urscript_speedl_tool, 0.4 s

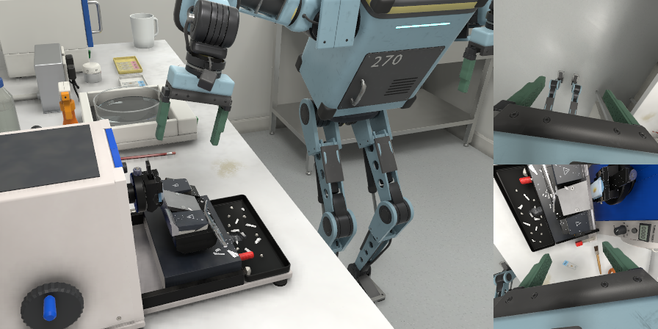R -99 402 799, -23 97 -11, -91 -26 -34, 97. L 538 362 1007, 0 100 0, -94 0 -35, 110. Camera 615, 1 50 87, 100 -3 0

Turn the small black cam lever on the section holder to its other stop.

speedl(in_tool([0.001, -0.025, -0.059, 0.00, 0.00, 0.00]), a=5) # right
rq_move(0) # right
speedl(in_tool([0.000, 0.000, 0.000, 0.00, 0.00, 0.00]), a=5) # left
rq_move(0) # left
